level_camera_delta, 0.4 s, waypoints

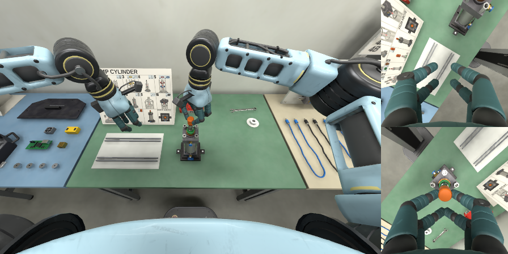R 15 359 300, -6 100 -6, -71 -1 70, 15, tips 19 -15 129, 19 17 131, -19 4 125, -19 -5 125. L -200 355 276, 13 99 7, 49 0 -87, 23, tips 18 19 131, 19 -20 131, -19 -19 131, -19 19 131. Base. Head 0 54. Camera 620, 0 81 58, 100 0 0

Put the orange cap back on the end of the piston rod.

R501504498500500500485t500535477i500450453m500465468r500535468 L500500500500500500501t500500500m500500500r500500500 B500500500
